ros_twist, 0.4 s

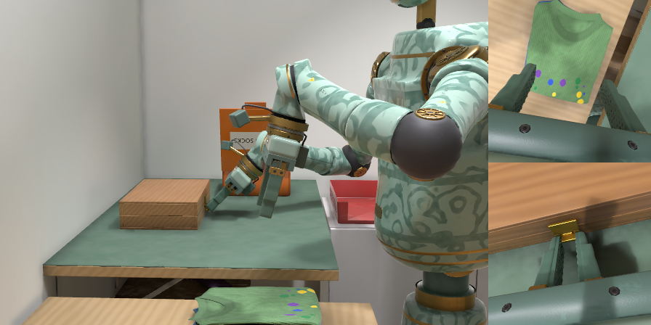R 509 -302 30, 70 -6 -71, -9 -100 0, 16. L 408 269 154, 26 1 -97, 0 -100 -1, 77. Base. Camera 475 1378 399, -3 -99 -15, -100 3 0

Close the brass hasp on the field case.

right_twist: {linear: {x: -0.009, y: 0.000, z: 0.008}, angular: {x: 0.01, y: 0.01, z: 0.00}}
right_gripper: {position: 0.016}
left_twist: {linear: {x: 0.000, y: 0.000, z: 0.000}, angular: {x: 0.00, y: 0.00, z: 0.00}}
left_gripper: {position: 0.077}
cmd_vel: {linear: {x: 0.000, y: 0.000}, angular: {z: 0.000}}
